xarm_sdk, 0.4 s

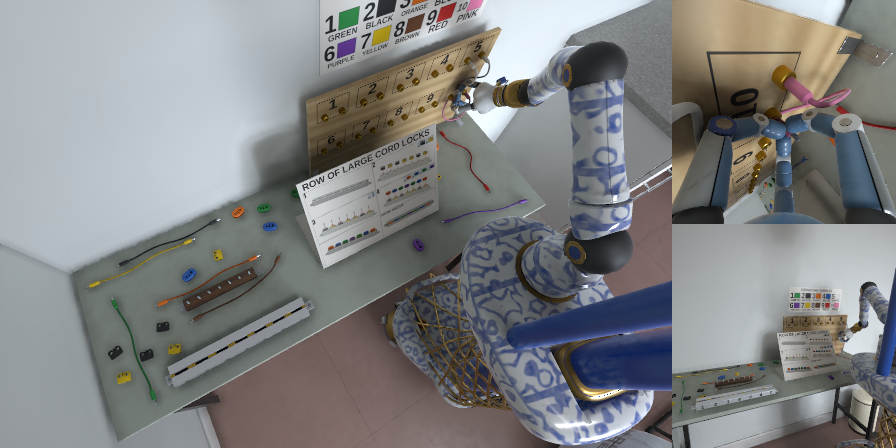R 660 -48 139, 62 40 -68, -76 8 -65, 5, tips 0 -7 129, 12 4 133, -11 6 133. Base. Camera -18 605 1016, 38 -16 -91, -29 -96 4
arm.set_servo_cartesian([660.5, -48.0, 138.7, -136.2, 20.6, -77.7])
arm.set_gripper_position(29)
arm.move_thumb(0.0, -7.0, 128.9)
arm.move_index(11.6, 3.6, 133.1)
arm.move_middle(-10.7, 5.6, 133.3)
base.move(0.0, 0.0, 0.0)

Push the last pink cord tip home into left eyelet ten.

arm.set_servo_cartesian([664.5, -45.9, 138.3, -136.1, 20.7, -77.6])
arm.set_gripper_position(0)
arm.move_thumb(0.0, -5.1, 129.0)
arm.move_index(0.5, 0.6, 126.0)
arm.move_middle(-1.4, 0.9, 126.8)
